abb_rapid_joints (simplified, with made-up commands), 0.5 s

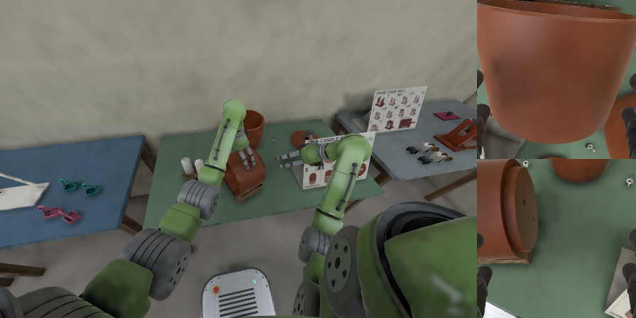R joints 36 -19 67 80 85 -128 95, 522 -327 279, 60 32 -73, 41 -91 -6, 126, tips 18 -74 147, 18 74 147, -18 74 147, -18 -74 147. L joints -29 45 17 56 64 -146 -63, 593 -110 240, 4 -11 -99, 89 45 -1, 126, tips 18 74 147, 18 -74 147, -18 -74 147, -18 74 147. Torso joints 743. Base. Head -10 50. Camera 110 -16 805, 63 -11 -77, -17 -98 0
T_ROB_R: MoveAbsJ [35.7,-19.4,67.4,80.3,84.6,-128.5,95.2], v10, fine, tool0;
T_ROB_R: g_MoveTo 126.1;
T_ROB_R: Set_thumb [18.4,-73.8,146.7];
T_ROB_R: Set_index [18.4,73.6,146.7];
T_ROB_R: Set_middle [-18.4,73.6,146.7];
T_ROB_R: Set_ring [-18.4,-73.7,146.7];
T_ROB_L: MoveAbsJ [-29.1,44.7,17.3,55.6,63.7,-146.5,-63.3], v10, fine, tool0;
T_ROB_L: g_MoveTo 126.1;
T_ROB_L: Set_thumb [18.4,74.0,146.6];
T_ROB_L: Set_index [18.4,-74.1,146.5];
T_ROB_L: Set_middle [-18.4,-74.0,146.5];
T_ROB_L: Set_ring [-18.4,74.1,146.5];
Set_torso [742.6];
Set_base [0.0,0.0,0.0];
Set_head [-10.1,50.0];

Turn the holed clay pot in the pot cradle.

T_ROB_R: MoveAbsJ [35.8,-19.7,68.1,80.5,84.1,-129.1,95.8], v10, fine, tool0;
T_ROB_L: MoveAbsJ [-31.8,54.5,10.6,46.4,58.1,-144.7,-68.0], v80, fine, tool0;
Set_base [-0.1,0.1,0.0];
